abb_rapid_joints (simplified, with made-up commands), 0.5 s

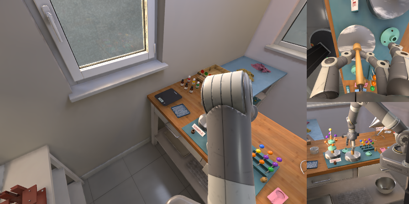R joints -31 42 -45 111 30 49 -15, 579 -47 119, 5 -3 -100, 81 -59 5, 8, tips 0 -18 175, 30 95 177, 0 13 178, -30 95 176. Torso joints 899. Base. Camera 15 189 871, 66 28 -70, 39 -92 0
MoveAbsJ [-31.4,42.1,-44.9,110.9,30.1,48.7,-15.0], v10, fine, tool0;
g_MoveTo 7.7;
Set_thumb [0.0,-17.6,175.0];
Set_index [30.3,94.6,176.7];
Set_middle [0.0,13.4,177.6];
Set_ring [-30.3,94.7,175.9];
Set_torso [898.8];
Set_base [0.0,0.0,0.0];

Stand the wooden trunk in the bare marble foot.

MoveAbsJ [-41.8,53.8,-60.6,108.4,38.4,63.1,35.8], v150, fine, tool0;
g_MoveTo 0.0;
Set_thumb [0.0,-9.4,172.1];
Set_index [30.3,94.5,176.8];
Set_middle [0.0,-1.4,171.5];
Set_ring [-30.3,94.4,176.1];
